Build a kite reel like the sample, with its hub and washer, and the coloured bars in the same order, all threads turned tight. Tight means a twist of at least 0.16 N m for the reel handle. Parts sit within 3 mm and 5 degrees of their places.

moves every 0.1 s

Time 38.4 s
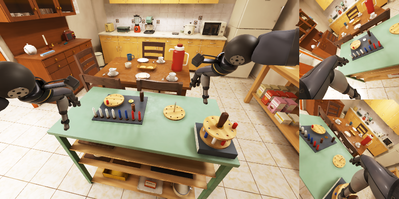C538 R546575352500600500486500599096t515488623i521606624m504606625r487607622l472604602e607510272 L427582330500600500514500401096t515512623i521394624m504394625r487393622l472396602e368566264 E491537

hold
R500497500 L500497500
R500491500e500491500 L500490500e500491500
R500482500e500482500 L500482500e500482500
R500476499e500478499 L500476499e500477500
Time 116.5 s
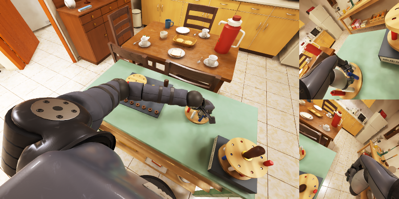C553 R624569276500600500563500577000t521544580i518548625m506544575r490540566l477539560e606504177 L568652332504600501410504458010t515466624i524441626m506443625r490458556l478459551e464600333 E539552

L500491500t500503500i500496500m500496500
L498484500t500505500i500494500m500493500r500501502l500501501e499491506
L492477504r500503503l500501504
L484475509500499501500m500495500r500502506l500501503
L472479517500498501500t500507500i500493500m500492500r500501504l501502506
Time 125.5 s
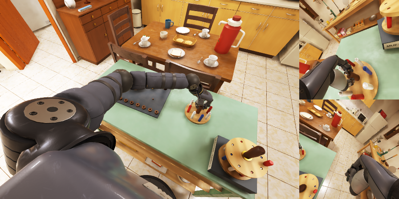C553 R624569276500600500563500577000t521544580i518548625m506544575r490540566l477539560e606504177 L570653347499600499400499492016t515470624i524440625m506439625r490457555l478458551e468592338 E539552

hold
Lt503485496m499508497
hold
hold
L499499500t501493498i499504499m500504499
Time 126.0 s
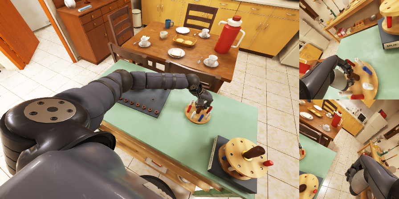C553 R624569276500600500563500577000t521544580i518548625m506544575r490540566l477539560e606504177 L570653347499600499400499492015t515470624i524440625m506439625r490457555l478458551e468592338 E539552

L499498500t499500500i500501500m501500500
L500498500t499502500i500499500m501498500
L500497499t499503500i500497500m500497500
L500490499t500503500i500496500m500496500
L500482500500499500500t500506500i500491500m500492500r500501502l500501501
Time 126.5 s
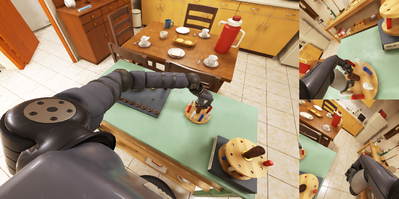C553 R624569276500600500563500577000t521544580i518548625m506544575r490540566l477539560e606504177 L570651347499600499400499491022t515473624i524437626m506436625r490457555l478458551e468591338 E539552

L499477501499493500500t500504500r501504504l501503503
L496476502498487500500r500501505l500502504
L493477504498483499500m500498500r500501504l501502506
L489480505498482499500t501498500i500501500m500500501r500500507l501501506
L485483507498481499500t501494499i500503499m500502499r500501505l501500504
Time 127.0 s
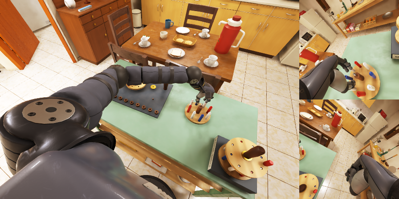C553 R624569276500600500563500577000t521544580i518548625m506544575r490540566l477539560e606504177 L567638348501600496405500468033t515477624i524429626m506429625r490459562l478461557e463588340 E539552

L483486508498481499500t500498500i500502500m500503500r500501504l501500503
L483491508497481499500t500495499i500503499m500503499r500500501l500499500e486497502
L485494507497481499500t500502500i500499500m500499500r500500501l500500501
L486495507498481500500t500501500i500500501m500500501
L485496508498481500500t500502501i500499501m500500501
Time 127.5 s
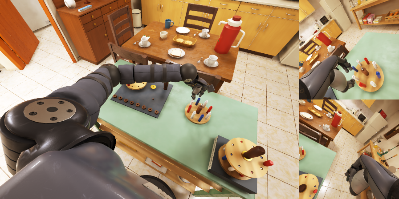C553 R624569276500600500563500577000t521544580i518548625m506544575r490540566l477539560e606504177 L559633352505600493423499436028t515474624i524431625m506431625r490460566l479461560e456588341 E539552

L483496508498481499500m500501500
L482497508498481499500
L480498509498482500500
L480498509497482500500
L479499510497481499500
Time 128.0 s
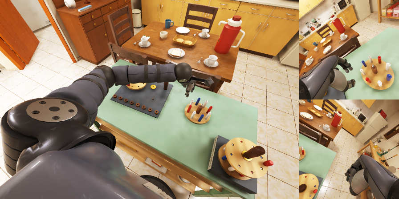C553 R624569276500600500563500577000t521544580i518548625m506544575r490540566l477539560e606504177 L549632357509599491450497413028t515474625i524431626m506432625r490460566l479461560e451589340 E539552

L478500511498481499500
L477500511498481500500e489498500
L476499511498481500500e489497500
L476500511498481499500e489499499
L476500511498482499500
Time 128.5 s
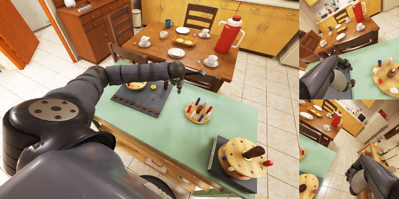C553 R624569276500600500563500577000t521544580i518548625m506544575r490540566l477539560e606504177 L536631363515599491485494401028t515474625i524431626m506432625r490460566l479461560e444589340 E539552

L476500510498482500500
L477500511497481500500
L477501511497481500500
L476500511498481499500
L476500511498481499500
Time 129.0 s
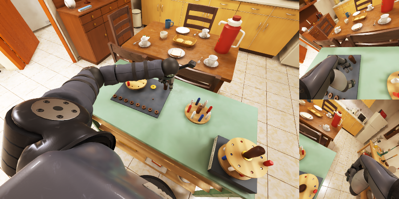C553 R624569276500600500563500577000t521544580i518548625m506544575r490540566l477539560e606504177 L523631370519598493520489403028t515474625i524431626m506432625r490460566l479461560e439589339 E539552

L476500511498481500500
L476500511498481500500
L477500511498482499500e492496500
L477500510498482499500
L476500511498481500500
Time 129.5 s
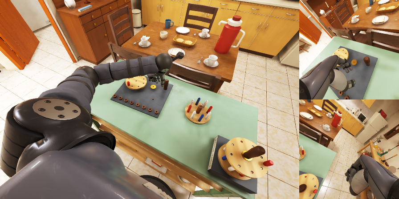C553 R624569276500600500563500577000t521544580i518548625m506544575r490540566l477539560e606504177 L510631376522597496553485416028t515474625i524431626m506432625r490460566l479461560e434588338 E539552

L476500511497481500500
L476500511497481499500
L477500511498481499500
L477500510498481499500
L477500510498481499500
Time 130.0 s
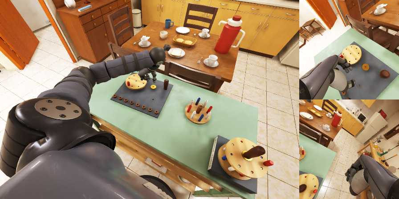C553 R624569276500600500563500577000t521544580i518548625m506544575r490540566l477539560e606504177 L498631382525597501579480441028t515474625i524431626m506432625r490460566l479461560e431588337 E539552

L476500511498481500500
L476500511498482500500
L477500511498482499500e496496500
L478500510498481499500e497496501
L478500510498481500500
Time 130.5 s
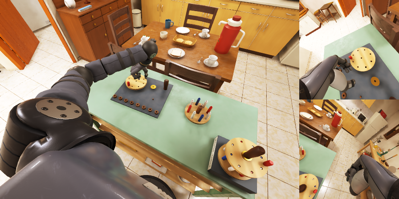C553 R624569276500600500563500577000t521544580i518548625m506544575r490540566l477539560e606504177 L485632388525597506594477474028t515474625i524431626m506432625r490460566l479461560e429586337 E539552

L480501509498481499500
L481501509498481499500
L482503508497481499500
L483503508498481499500
L485503507498481500500
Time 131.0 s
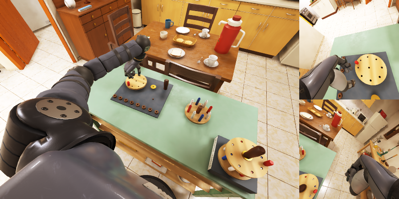C553 R624568276500600500563500577000t521544580i518548625m506544575r490540566l477539560e606504177 L474632394524597510596475510028t515474625i524431626m506432625r490460566l479461560e430587337 E539552

L485503506498482500500e504498502
L486504507498482499500e503496503
L485506507498481499500e503496503
L483511507498481499500
L482514508498482499500
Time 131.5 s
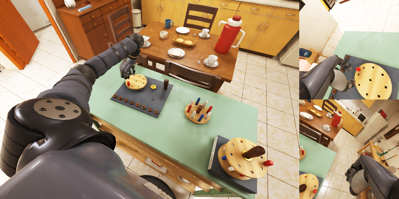C553 R624569276500600500563500577000t521544580i518548625m506544575r490540566l477539560e606504177 L466636398521597514586475544028t515474625i524431626m506432625r490460566l479461560e432586338 E539552

L486519507498482499500
L492521504498482500500
L496520502499488500500
L499516500500495500500
L500509499500499500500
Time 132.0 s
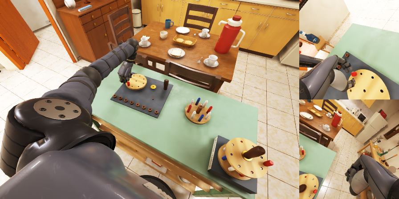C553 R624569276500600500563500577000t521544580i518548625m506544575r490540566l477539560e606504177 L461646400518597516572476565028t515474625i524431626m506432625r490460566l479461560e436589338 E539552

hold
hold
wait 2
L500501501
L501504501
L501511500
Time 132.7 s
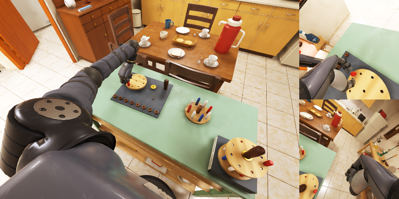C553 R624569276500600500563500577000t521544580i518548625m506544575r490540566l477539560e606504177 L462648400518597516572476565028t515474625i524431626m506432625r490460566l479461560e438589338 E539552

L500517500t500495500i500506500m500504500
L500517500t500489500m500511500
L500514500t500494500i500507500
L500508500t500495500i500507500m500499500
L500503499t500496498i499503499m500500499
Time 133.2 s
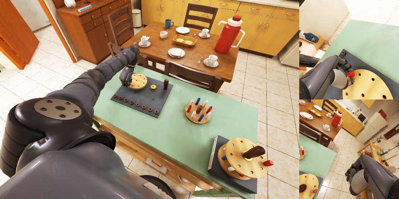C553 R624569276500600500563500577000t521544580i518548625m506544575r490540566l477539560e606504177 L462655400518597516572476565014t515468625i524438626m506440625r490460566l479461560e440591337 E539552

Lt501487496i499505498m500503498r500500498l500500498
Lr500500497l501500497
Lt502489497i499505498
Lt502487496i499508498m499506498r500500497l501499497
Lt502484494i498509497m499507497r500500497
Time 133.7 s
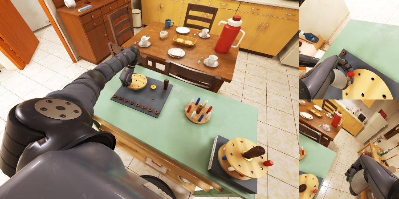C553 R624569276500600500563500577000t521544580i518548625m506544575r490540566l477539560e606504177 L462655400518597516572476565012t515466624i524439625m506440625r490460563l479461557e440592337 E539552

Lt503483494l501500498
L500499500500501500500i498509497r500500497l500500498
L500491500500503500500l500500498
L500482501500506500500i499510497r500499497l500500498
L502474500500511500500l500499498
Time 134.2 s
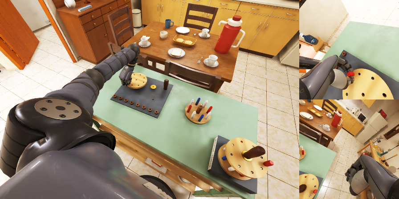C553 R624569276500600500563500577000t521544580i518548625m506544575r490540566l477539560e606504177 L462652400518597515575476561010t515465624i524438626m505441624r490460559l479460554e438590337 E539552

L505470498500516499500
L509470497500519499500t502482493i497511496m500506497r500499498l500499498
L513474496500520500500t502479492i497513495m500507497
L516478495500519500500t502477491i497514495m500508497l500499499e494491502
L519481495500519500500r499499499
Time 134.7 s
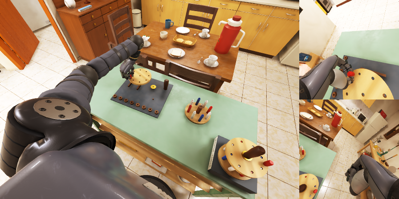C553 R624569276500600500563500577000t521544580i518548625m506544575r490540566l477539560e606504177 L468637398522597508592476532009t515464624i524438625m505442624r490459556l478459551e433586338 E539552

L520485494500519500500m500508496r499498499
L521489493500519499500t503478491
L523491493500519499500e501496502
L525492493500519499500e502491505
L526493492500519500500t503479492e504493504
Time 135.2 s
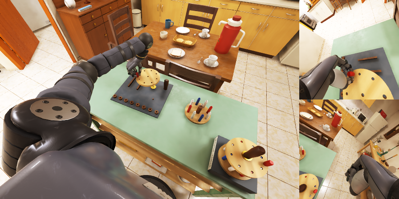C553 R624569276500600500563500577000t521544580i518548625m506544575r490540566l477539560e606504177 L480631394524597499597476497009t515464624i524438626m505442624r490457556l478458551e434583340 E539552

L528495491500519500500e508498503
L531497490500519499500e512501503
L532497490500519499500e513501503
L533497490500519499500t502480492m500507497
L534498490500519499500
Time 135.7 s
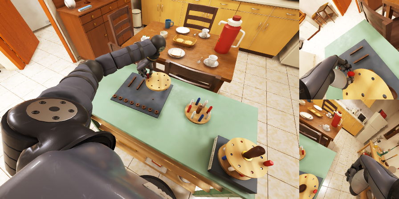C553 R624569276500600500563500577000t521544580i518548625m506544575r490540566l477539560e606504177 L496630388522597491590476463009t515464624i524438626m505442624r490457556l478458551e440583341 E539552

L534498490500519499500
L534498489500519500500
L534498489500519500500
L534498489500519499500
L534498489500519499500
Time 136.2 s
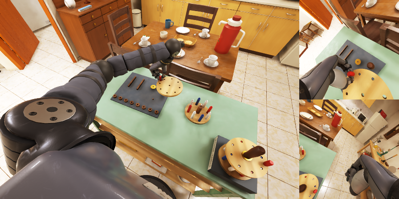C553 R624569276500600500563500577000t521544580i518548625m506544575r490540566l477539560e606504177 L515629382518597483570476433009t515464624i524438626m505442624r490457556l478458551e450584342 E539552

L534498489500519500500e519497502
L534498490500519500500e520496502
L534498490500519499500e520497501
L534498489500519499500
L534498489500519499500
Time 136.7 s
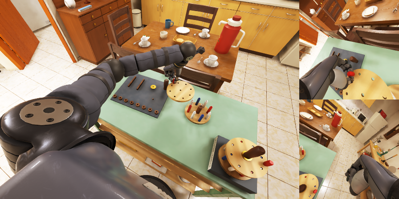C553 R624569276500600500563500577000t521544580i518548625m506544575r490540566l477539560e606504177 L534628376510597478542476412009t515464624i524438626m505442624r490457556l478458551e461583343 E539552

L534498489500519499500
L534498489500519500500
L533499489500519500500
L533498490500519499500t502481493
L531498490500519499500
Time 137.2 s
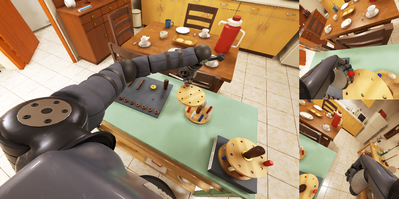C553 R624569276500600500563500577000t521544580i518548625m506544575r490540566l477539560e606504177 L552628370502597476507476403009t515464624i524438626m505442624r490457556l478458551e473582341 E539552

L529499490500519500500
L527499491500519500500
L525499492500519499500
L522499492500519499500
L521500493500518500500
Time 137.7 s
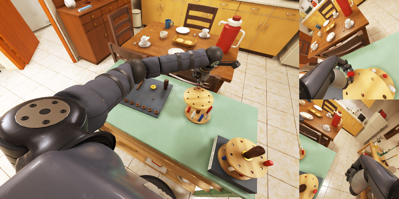C553 R624569276500600500563500577000t521544580i518548625m506544575r490540566l477539560e606504177 L566627365493597477472476407009t515464624i524439625m505442624r490457556l478458551e482581339 E539552

L525501492500514500500
L527503491500510499500
L520508492500506499500
L510511496500504500500
L503508499
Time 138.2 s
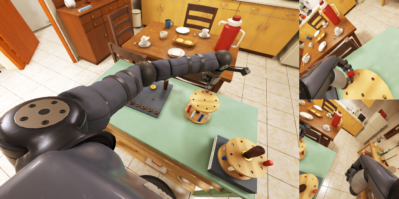C553 R624569276500600500563500577000t521544580i518548625m506544575r490540566l477539560e606504177 L577631361489597479456476414009t514464624i524439625m505442624r490457556l478458551e491581335 E539552

hold
Lt503482493
hold
hold
L499501500501498502500t502481493
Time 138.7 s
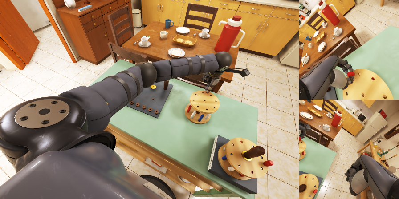C553 R624569276500600500563500577000t521544580i518548625m506544575r490540566l477539560e606504177 L577631361489597479455476414009t515465624i524439625m505442624r490457556l478458551e491581335 E539552

L498502500503497503500
L499503499
L499505499
L499506500
L500506500
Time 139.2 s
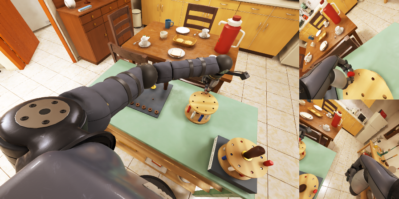C553 R624569276500600500563500577000t521544580i518548625m506544575r490540566l477539560e606504177 L577634361487597481458478412009t515465624i524439625m505442624r490457556l478458551e492582334 E539552

L500507500
L500507500
L500506499
L500505499
hold
